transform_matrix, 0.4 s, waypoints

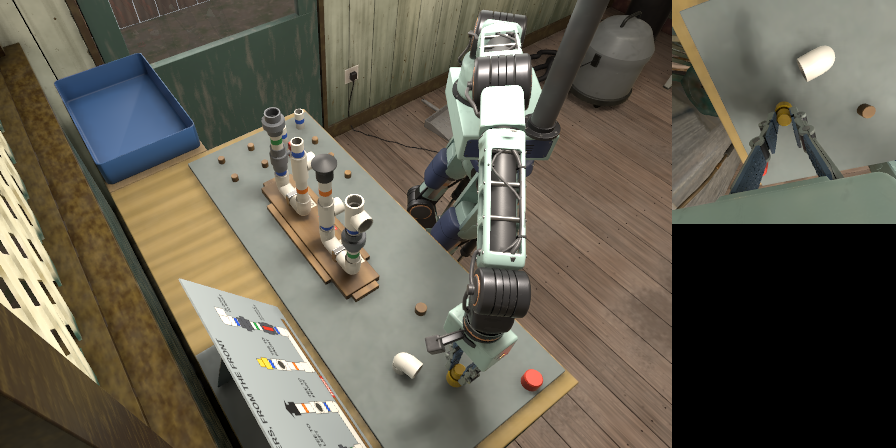R 152 669 65, 0 1 -100, 58 -81 0, 22. Base. Camera 362 1001 926, 3 -61 -79, -100 -3 -1
matrix: 0.811 0.585 0.004 0.152 0.585 -0.811 0.005 0.669 0.006 -0.002 -1.000 0.065; gripper: 0.022
base: 0.000 0.000 0.000

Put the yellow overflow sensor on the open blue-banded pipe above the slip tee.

matrix: 0.811 0.585 0.004 0.173 0.585 -0.811 0.006 0.644 0.007 -0.003 -1.000 0.213; gripper: 0.000
